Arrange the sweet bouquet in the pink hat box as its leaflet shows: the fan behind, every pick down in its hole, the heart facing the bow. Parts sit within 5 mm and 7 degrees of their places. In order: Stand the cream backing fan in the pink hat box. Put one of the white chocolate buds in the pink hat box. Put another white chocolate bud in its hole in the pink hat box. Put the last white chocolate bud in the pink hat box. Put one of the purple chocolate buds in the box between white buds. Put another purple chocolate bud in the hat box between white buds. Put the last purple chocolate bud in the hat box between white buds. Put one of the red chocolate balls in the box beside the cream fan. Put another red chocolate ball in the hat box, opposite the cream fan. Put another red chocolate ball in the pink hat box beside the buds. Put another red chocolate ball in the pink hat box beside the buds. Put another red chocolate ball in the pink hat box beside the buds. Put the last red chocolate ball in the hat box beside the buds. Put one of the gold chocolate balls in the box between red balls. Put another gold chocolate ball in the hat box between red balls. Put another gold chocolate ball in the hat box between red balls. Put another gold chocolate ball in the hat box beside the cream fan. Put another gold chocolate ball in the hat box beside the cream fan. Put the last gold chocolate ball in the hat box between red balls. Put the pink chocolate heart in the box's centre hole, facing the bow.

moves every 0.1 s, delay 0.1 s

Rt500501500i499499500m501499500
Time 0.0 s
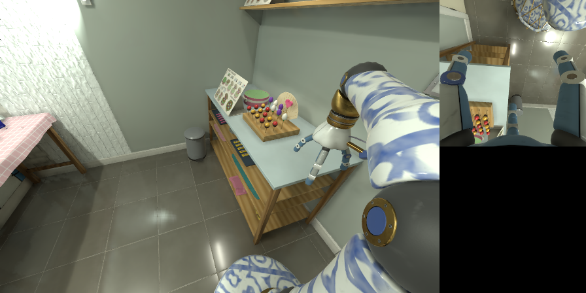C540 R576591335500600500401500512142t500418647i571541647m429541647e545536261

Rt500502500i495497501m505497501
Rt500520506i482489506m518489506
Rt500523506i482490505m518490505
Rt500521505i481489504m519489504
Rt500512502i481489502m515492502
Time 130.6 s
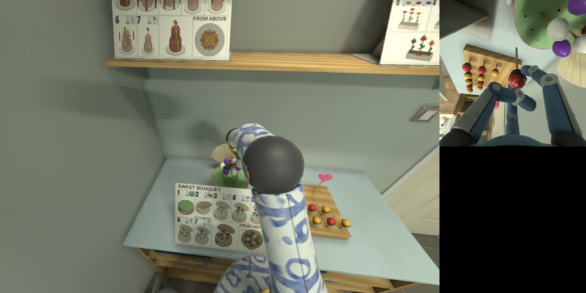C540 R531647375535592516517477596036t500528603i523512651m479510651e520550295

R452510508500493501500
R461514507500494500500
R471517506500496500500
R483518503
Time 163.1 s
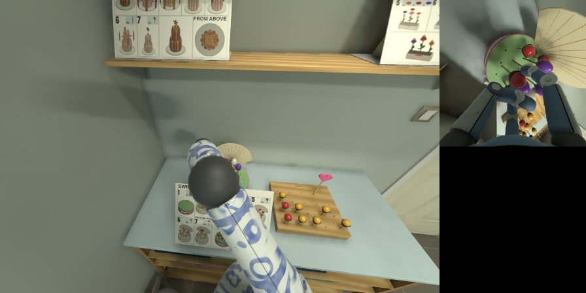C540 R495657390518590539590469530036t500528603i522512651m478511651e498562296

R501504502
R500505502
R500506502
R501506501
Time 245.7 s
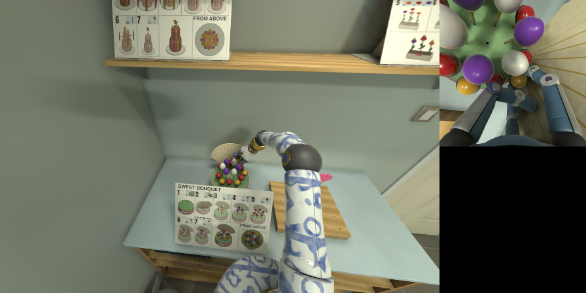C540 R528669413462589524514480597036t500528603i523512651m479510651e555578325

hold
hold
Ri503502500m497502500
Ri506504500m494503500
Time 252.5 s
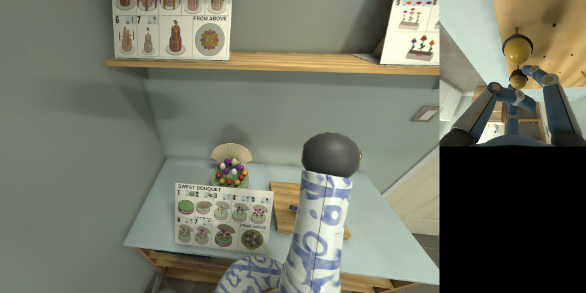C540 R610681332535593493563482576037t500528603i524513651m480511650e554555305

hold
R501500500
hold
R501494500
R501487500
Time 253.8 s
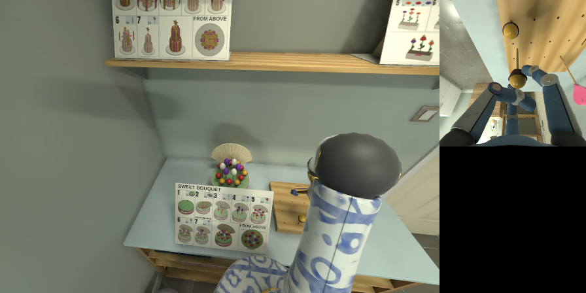C540 R602653338535593495560482578036t500528603i524513651m480510649e547543287

R461479532500493500500
R460483534500492500500
R458485535500492500500
R458487534500492500500
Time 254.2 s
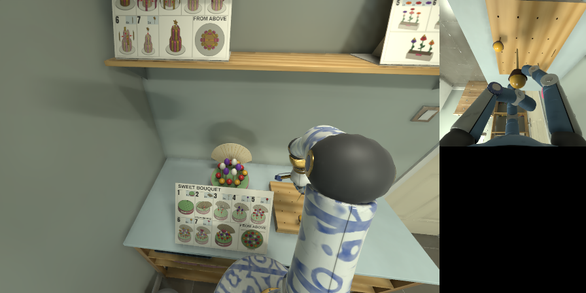C540 R586644352536593499551482584036t500528603i524513651m480510649e542543288

R458487534500491500500
R459487534500490500500
R458487535500490501500
R458488535500490501500
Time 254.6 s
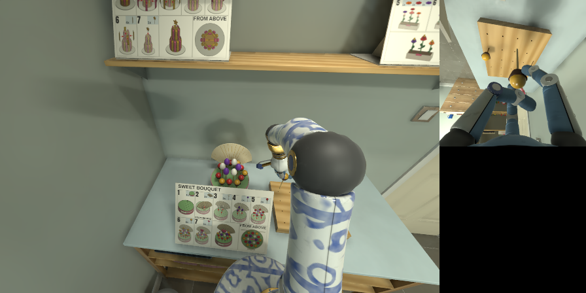C540 R570639365536593502541482589036t500528603i524513651m480510649e538545291

R459488534500490500500
R458487534500490500500
R458487534501490500500
R458487535501490500500
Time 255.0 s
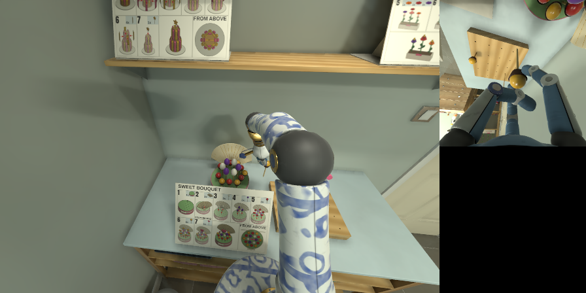C540 R550633381535593507526483595036t500528603i524513651m480510649e532551300

R458487534501490500500
R459487534501491500500
R457488535502491500500
R457491534503492501500
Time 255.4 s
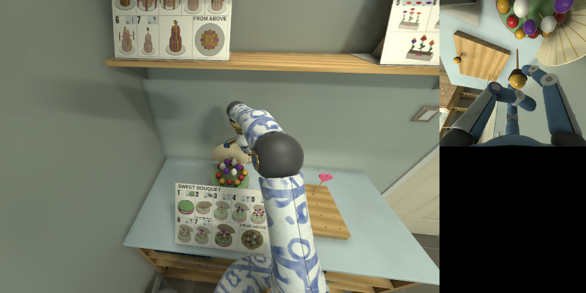C540 R533628395534593513513482597036t500528603i524513651m480510649e526560310

R458496533503492501500
R460501532504493500500
R466511528503494500500
R473520522502496500500
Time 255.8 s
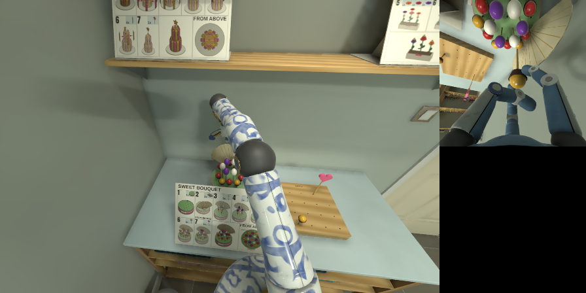C540 R515627409532593520503478598036t500528603i524513651m480510649e518575320

R483530514502497500500
R491536508501498500500
R497537505498499500500
R499534506496499500500
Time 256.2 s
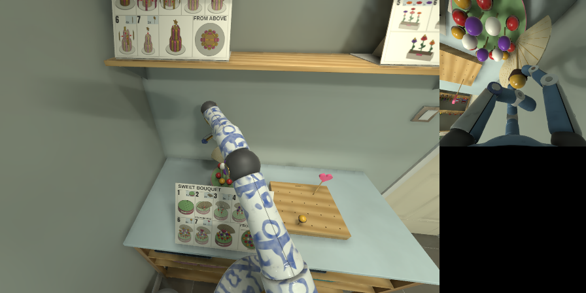C540 R509639414531593521499478598036t500528603i524513651m480510649e515584325

R500528505
R500520502499500500500
R500510500
hold
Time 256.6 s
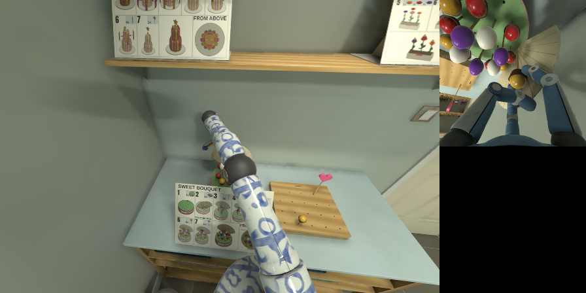C540 R509650416531593518499482598036t500528603i524513651m480510649e515591328

hold
hold
hold
hold
R498495498
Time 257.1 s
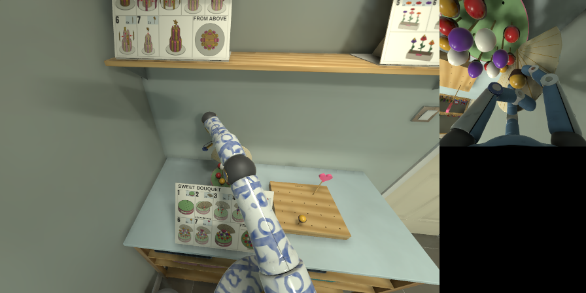C540 R508650416531593518499482598036t500528603i524513651m480510649e515591327

R497491497
R496490497
R497492498
R498495498499500500500
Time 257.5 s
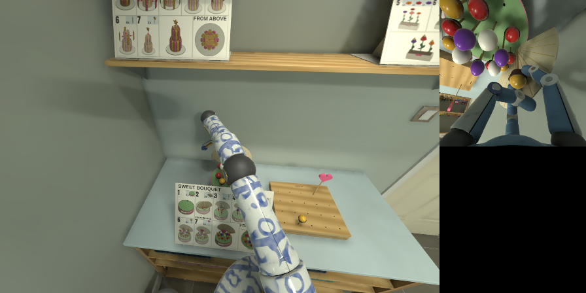C540 R507647415531593518499481598036t500528603i524513651m480510649e514589327

R500498499
hold
hold
R498507504499500499500
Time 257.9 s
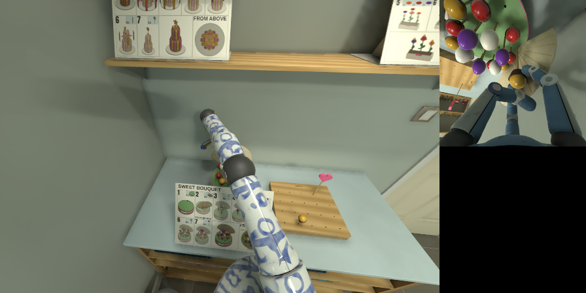C540 R507647414531593517499482598036t500528603i524513651m480510649e514590327

R497514507
R498523505499500499500
R500524501499500500500
R500520499
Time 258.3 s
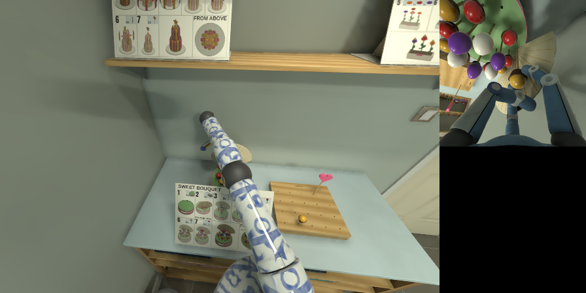C540 R506652416532593516499484599036t500528603i524513651m480510649e513600329

R500515500
R500508500
hold
hold
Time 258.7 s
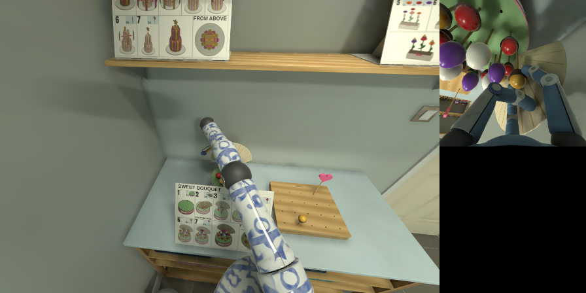C540 R506659416532593515499484599036t500528603i524513651m480510649e513600330

hold
R500500500
R500502500
R500505500
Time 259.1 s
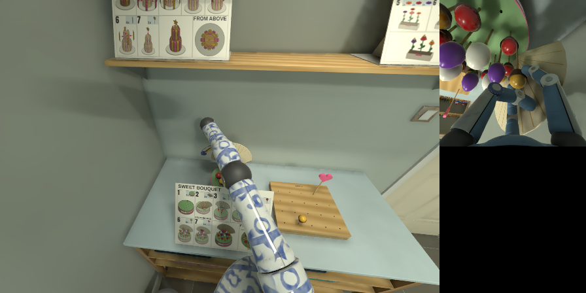C540 R506659416532594515499484599036t500528603i524513651m480510649e513600330

R500506500
R500505500
R499505500
R499506500
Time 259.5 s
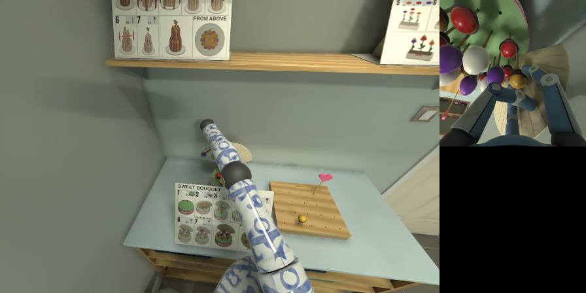C540 R506661416532594515499484599036t500528603i524513651m480510649e513601330

R500506500
R500506500
R500505500
R500505500
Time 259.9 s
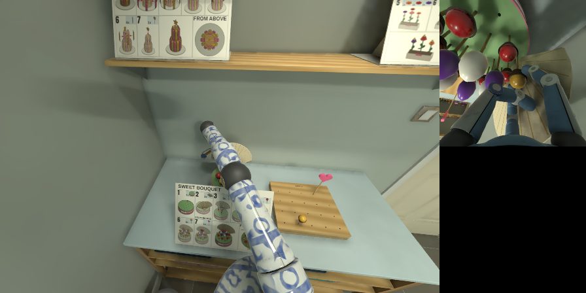C540 R506664416532593515499484599036t500528603i524513651m480510649e513601330

R500506500
R500506500
R500506500
R500505500
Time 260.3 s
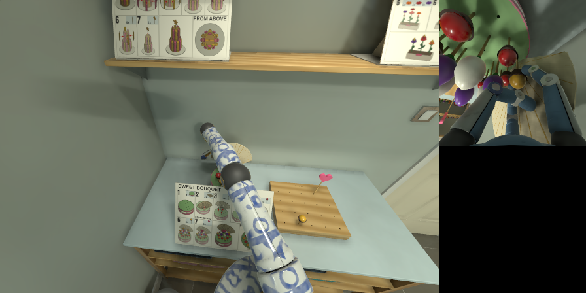C540 R506666416532593515499484599036t500528603i524513651m480510649e513602330

R500506500
R500505500
hold
hold
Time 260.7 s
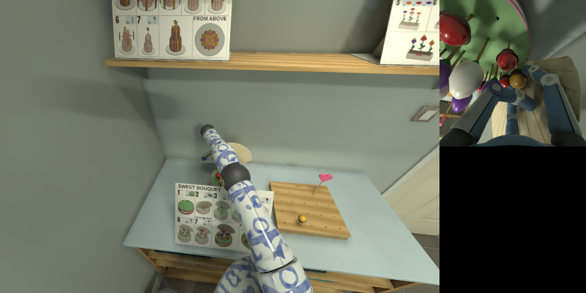C540 R506668416532593515499484599036t500528603i524513651m480510649e513602330

hold
hold
Ri505503500m495503500
Ri506503500m496502499
Ri506503500m496502499
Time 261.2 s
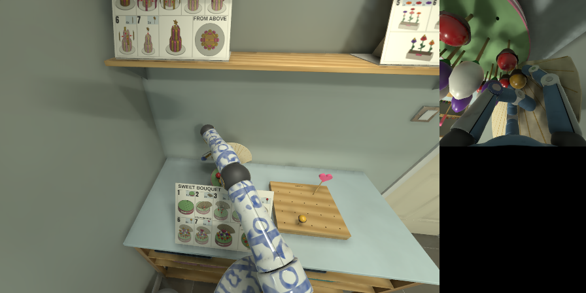C540 R506668416532593515499484599040t500528603i527514651m478511649e513602330

Ri504502499m496503499
Ri503503499m496503499
Ri503503499m496503499
Ri503503499m496503499
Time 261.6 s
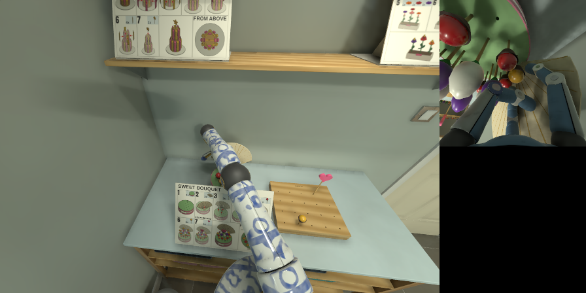C540 R506668416532594515499484599047t500528603i531517651m473514648e513602330

Ri502502499m497503499
Ri501501499
Ri500500499
Ri499499499
Ri499499498
R500499500i498499498
